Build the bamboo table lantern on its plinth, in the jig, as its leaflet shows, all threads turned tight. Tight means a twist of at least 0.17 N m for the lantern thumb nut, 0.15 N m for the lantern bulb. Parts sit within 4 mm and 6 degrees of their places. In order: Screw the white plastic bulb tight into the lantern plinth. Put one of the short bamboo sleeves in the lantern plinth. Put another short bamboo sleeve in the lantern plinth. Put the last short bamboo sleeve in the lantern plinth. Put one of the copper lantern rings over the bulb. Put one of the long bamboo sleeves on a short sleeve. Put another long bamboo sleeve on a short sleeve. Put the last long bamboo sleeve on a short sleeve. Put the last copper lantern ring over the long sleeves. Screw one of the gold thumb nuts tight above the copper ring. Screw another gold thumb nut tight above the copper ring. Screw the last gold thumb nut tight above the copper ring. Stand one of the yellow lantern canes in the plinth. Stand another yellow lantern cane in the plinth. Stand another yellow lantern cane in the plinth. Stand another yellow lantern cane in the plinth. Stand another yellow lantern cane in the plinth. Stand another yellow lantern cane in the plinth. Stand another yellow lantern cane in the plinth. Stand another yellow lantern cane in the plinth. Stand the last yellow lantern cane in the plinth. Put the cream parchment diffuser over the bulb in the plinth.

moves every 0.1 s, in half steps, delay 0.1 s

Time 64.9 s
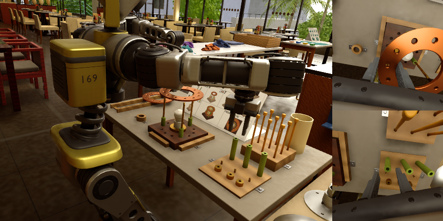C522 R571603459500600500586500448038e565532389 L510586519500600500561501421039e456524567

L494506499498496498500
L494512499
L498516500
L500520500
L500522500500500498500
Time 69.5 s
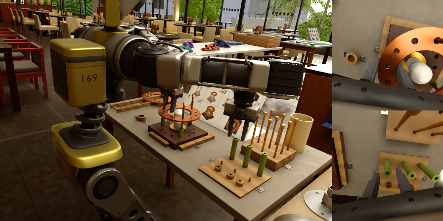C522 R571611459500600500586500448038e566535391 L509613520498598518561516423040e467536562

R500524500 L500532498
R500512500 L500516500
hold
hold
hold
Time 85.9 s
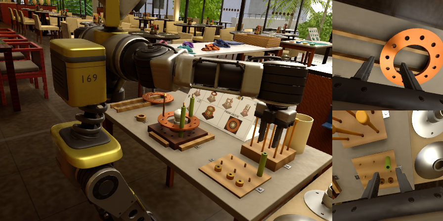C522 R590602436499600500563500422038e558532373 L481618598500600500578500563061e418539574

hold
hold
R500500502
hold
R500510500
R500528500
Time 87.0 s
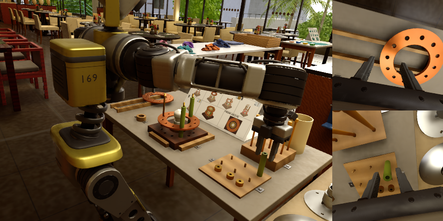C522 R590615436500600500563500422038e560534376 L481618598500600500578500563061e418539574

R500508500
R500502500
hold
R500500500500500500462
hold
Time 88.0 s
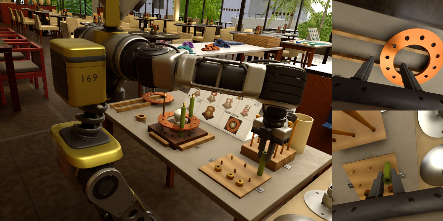C522 R590612436500600500563500422018e559533375 L481618598500600500578500563061e418539574

R480432516
R464432532
R447436549
R431440561
R425444567e516468538
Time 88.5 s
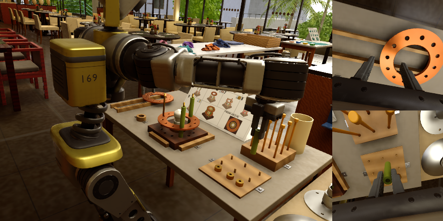C522 R579594446500600500563500422018e560529377 L481618598500600500578500563061e418539574

R425448567
R425452567
R422454568
R422454570
R420456570e510458577
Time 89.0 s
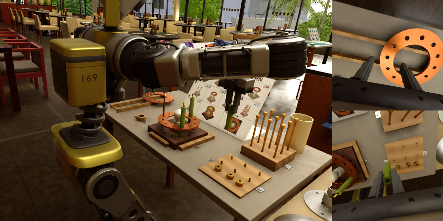C522 R560582462500600500563500422018e564522389 L481618598500600500578500563061e418539574

R420458568e503456583
R420460570e499458586
R420462570e492462592
R420462572e486464593
R420464572e478466594
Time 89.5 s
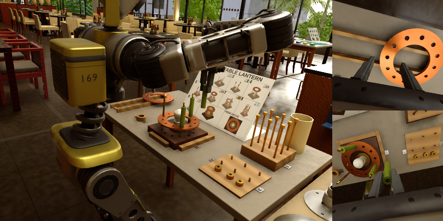C522 R539571481500600500563500422018e564510412 L481618598500600500578500563061e418539574

R420464572e470468593
R420466572e462470593
R418470572
R418474572
R422482568
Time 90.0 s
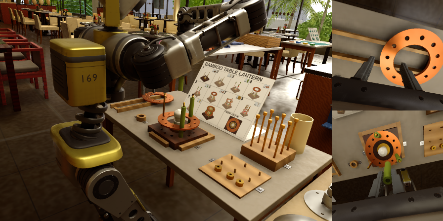C522 R515562502500600500563500422018e553501442 L481618598500600500578500563061e418539574

R431494561
R451510545
R476526522e481504528
R493526505
R500514500
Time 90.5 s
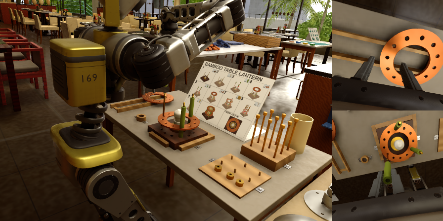C522 R504565512500600500563500422018e545501454 L481618598500600500578500563061e418539574

hold
hold
hold
R502518500
R502536502
R500538502
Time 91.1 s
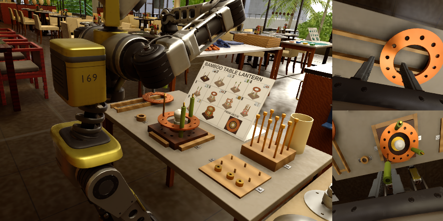C522 R504566512500600501563501422018e546502454 L481618598500600500578500563061e418539574

R500532500
R500538498
R500550500 L500504500
R500566500 L500518500
R500576500 L500534498
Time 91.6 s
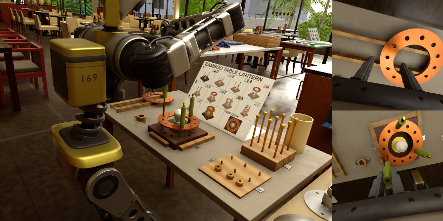C522 R504578512500600500563500422018e547507456 L481618598500600500578500563061e418539574

R500578500 L500542498
R500572500e496528518 L500542500e514508501
R500554500e497518512 L502534502
R500534500e499516508 L502522500
R500516500 L500512500
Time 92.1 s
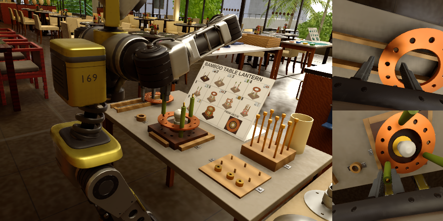C522 R504597512500600500563500422018e547517461 L481629598500600500578501563061e421542574

hold
hold
hold
R500500500500500500514 L500500498500500498460
L500500500500500498460
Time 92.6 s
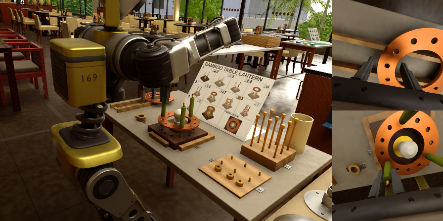C522 R504599512500600500563500422033e547517461 L481630598500600500578500563059e421542574

L498500500500500500460
L500500500500500500490
R500486500 L500484498500500500490
R500462500 L501456494500500500490
R500440498 L506430481
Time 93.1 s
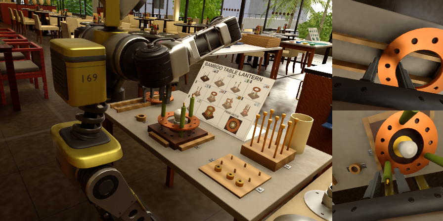C522 R504597513500600500563500422032e547517461 L481628597500600500578500563039e421542574

R500432496 L513418453
R512434485 L519420430
R528440461 L521430418
R545454438 L522438410
R555476419e541478414 L524444406
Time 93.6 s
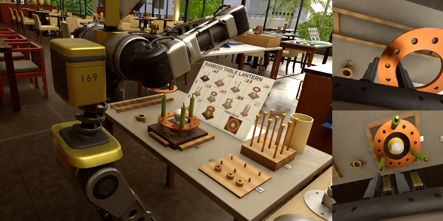C522 R508580507500600501563501422032e550509453 L485608581500600500578500563039e416535573

R560496412 L524448402
R562510410 L525452400500502500500e532474501
R564518410498500500503 L525454400
R564526410 L525458400
R560532412 L525462400
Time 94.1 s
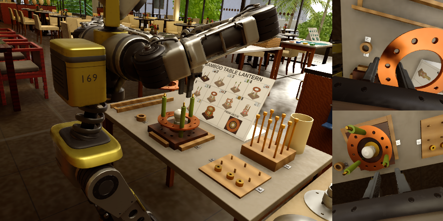C522 R526581481500600501563501422035e563509421 L492594552500600500578500563039e424529574

R559536414e515528395 L527462398
R559540416e505530396 L527464396
R557544417e499538395 L525466396
R555550419500500498503e490544400 L525470396
R554556423 L525472396
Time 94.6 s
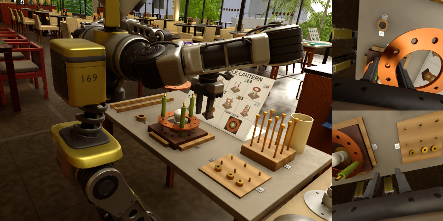C522 R541593458500600501563501422035e564519392 L499585525500600500578500563039e444522571

R552562427 L525476396
R547570433498500500500 L525478394
R540580442e480554444 L525486400e586476449
R531586455e484554462 L521498414500502498500e574480449
R521580472e494544481 L516514439
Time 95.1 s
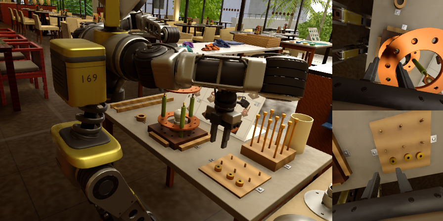C522 R552611443500600500563500422038e560530376 L505581500500600500578500562039e464517561

R509564489e504524502 L509528469
R502540498 L503526492
R500516500 L500512500
hold
hold
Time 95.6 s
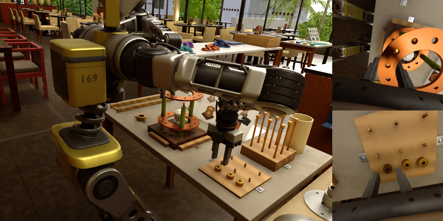C522 R554622440500600500563500422038e560537375 L506586494500600500578500562039e472518556

hold
L500502504
L500504504
L500512502
R500504500 L500518502
R500522500 L500520500
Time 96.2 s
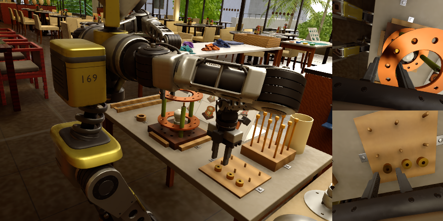C522 R554622440500600500563500422038e560537375 L506588494500600500579500562039e472520556

R498542500 L500520500
R500542500e505522513 L500520500
R500532500e502522504 L500520500
R500516500
R500506500 L500502500
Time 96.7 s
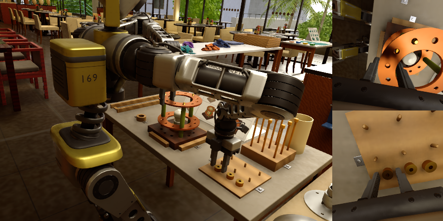C522 R554631440500600500563500422038e561541378 L506594494500600500578500562039e473523556

L500500500500500498500
hold
hold
R500500500500500500462 L500500500500500500512
hold
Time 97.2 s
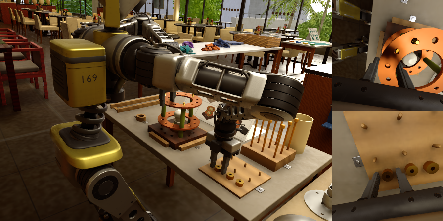C522 R554631440500600500563500422033e561541378 L506594494501600500579499562042e473523556

hold
hold
R500494502 L500496500
R499470506500498500500 L500474500
R497444514500496500500 L500448504
R490426535500486500500 L490434521
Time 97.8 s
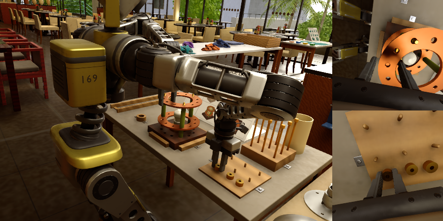C522 R554627441500600500564500423023e560539377 L506590494501600500579499562051e471520557

R486418561500476500500 L480436542
R480420578500466500500 L465450569
R479426584500462500500 L454466590
R479430586500462500500 L449482599e386504550
R477432588500462500500 L449490601e381512542
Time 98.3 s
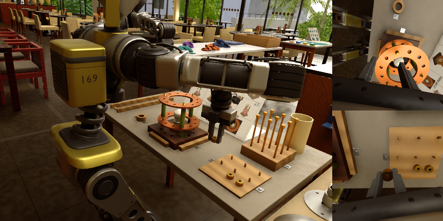C522 R549607459500600500582500442023e567531394 L498577511501600500578499562051e449517568

R476434590500460500500 L449496603e380520532
R476438592500460500500 L449498603
R478438592500460500500 L449500603
R476442592500462500500e490468591 L449502603
R476442596500462500500e484470591 L451502603
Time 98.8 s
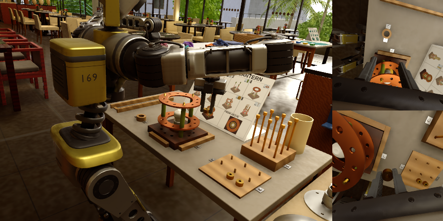C522 R543589483500600500597500476023e567522419 L484576538501600500579499562051e417524573

R476444596500462500500e478476592 L452502597
R476448598502462500500e473480590 L459500582
R476456598502462500500e467486589 L469500561
R479470588500472500500e463490581 L485500533
R482488573500484500500
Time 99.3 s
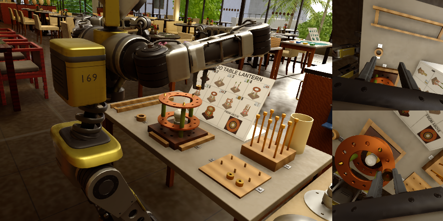C522 R536576509500600500599501511023e559518444 L473576560501600500578500562051e402529569

R489510543502492500500
R496526518
R502522504
hold
hold
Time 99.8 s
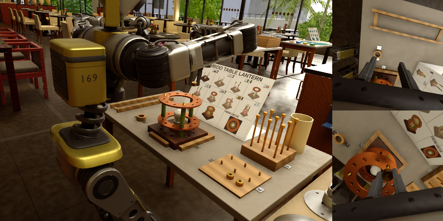C522 R534579518499600500599501516023e557520449 L473576560501600500579499562051e402529569

R500500498
R500504498
R500520498
R500536496
R500540496
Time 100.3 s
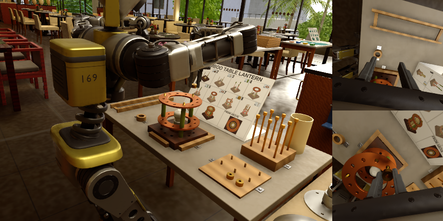C522 R535581517500600500599500516023e557521449 L473576560501600500578499562051e402529570

R500532496
R500526498
R500522500
R500514500
hold
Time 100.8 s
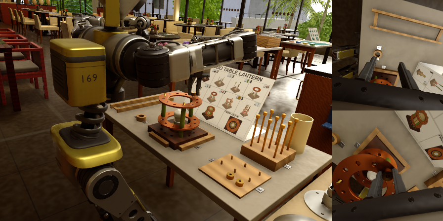C522 R535589517499600500599501516023e558525449 L473576560501600500578499562051e402529570

hold
R500502500500548500500
R500502500500596500500
R500502500500616500500
R500502500500616500500e496486504
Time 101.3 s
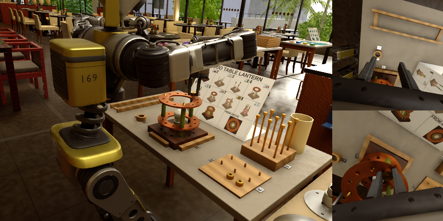C522 R535589517500600500592500462023e558524449 L473576560501600500578499562051e402529570

R500502500500616500500
R500502500500618500500
R500502500500616500500
R500502500500616500500e494482503
R500502502500616500500
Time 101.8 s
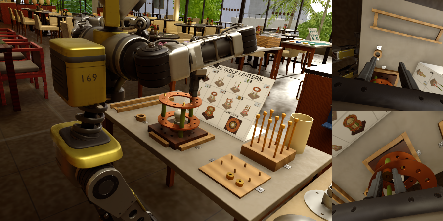C522 R534589517500600500510500401023e557520449 L473576560501600500578499562051e402529570

R500502502500616500500
R500502502500616500500
R500502502500616500500e494484501
R500502502500616500500
R500502502500616500500
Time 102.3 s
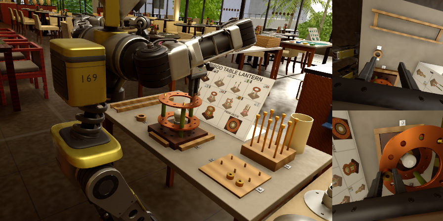C522 R534589517501600500418500443023e555516450 L473576560501600500578499562051e402529570

R502502502502618500500e492480503
R502502500502618500500
R502502500500616500500
R502502500500616500500
R502502500500616500500e485476505
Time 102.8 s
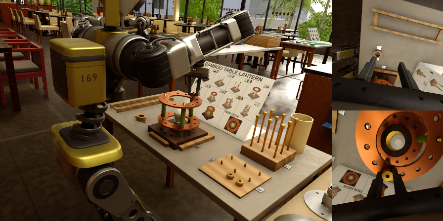C522 R535589517500600500411500546023e553511451 L473576560501600500578499562051e402529570

R502502500500616500500
R502502500500616500500
R502502500500616500500
R502502500500616500500
R502502500500616500500
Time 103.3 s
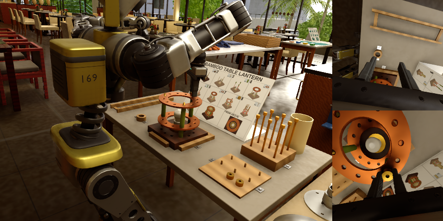C522 R535589517499600500498500600023e549505452 L473576560501600500578499562051e402529570

R500502500500616500500e473470509
R500502500498616500500
R500502500498616500500
R500502500500608500510
R500502500500568500500
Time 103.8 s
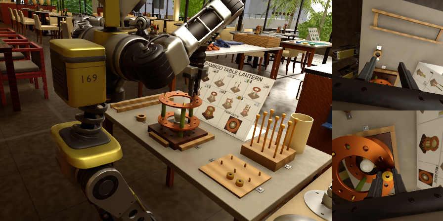C522 R535589517500600500586500552025e542498455 L473576560501600500578499562051e402529570

R502502500500526500500
R500500500
hold
hold
hold
R500500500500452500500
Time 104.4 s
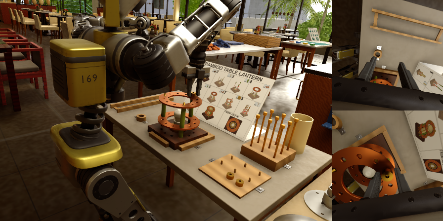C522 R535590517500600500591500541033e541497455 L473576560501600500578499562051e402529570

R500500500500404500500
R500500500500384500500
R500500500500384500500
R500500500500384500500
R500500500500382500500
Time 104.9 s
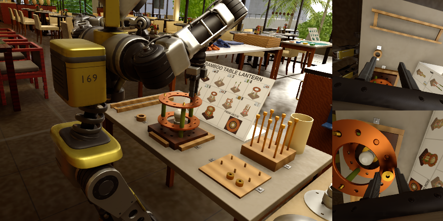C522 R535590517499600500536500593033e546503453 L473576560501600500578499562051e402529570

R500500500500382500500
R500500500500384500500
R500500502502384500500
R500500502502384500500e511514495
R500500500500384498500
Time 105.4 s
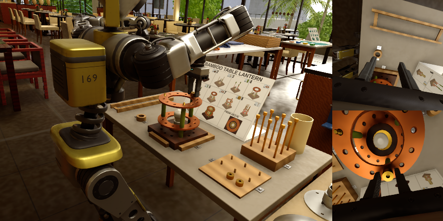C522 R535590517499600500427500568033e552510451 L473576560501600500578499562051e402529570

R500500500500384498500
R500502500500382500500
R500500500500382500500
R500500500500384500500
R500500500500384500500
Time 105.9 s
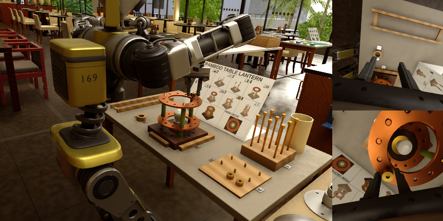C522 R535590517500600500405500468033e555516450 L473576560501600500578499562051e402529570

R500500500500384500500
R500500500500384500500e504510498
R500500500500382500500
R500500500500382500500
R500502500500384500500
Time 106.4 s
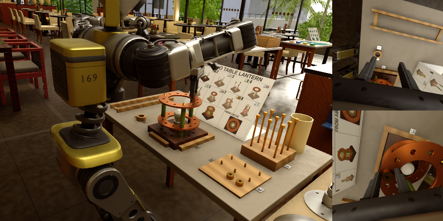C522 R535589517500600500473500404033e556519449 L473576560501600500578499562051e402529570

R500500500500384500500
R500500500500384500500
R500500500500384500500e500506504
R500500500500382498500
R500500502500382498500
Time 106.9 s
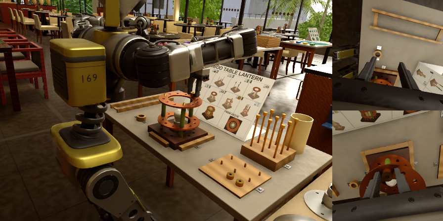C522 R535590517499600500572501431033e558523449 L473576560501600500578499562051e402529570

R500500500500384500500
R500500500500392500484
R500500500500430500500
hold
hold
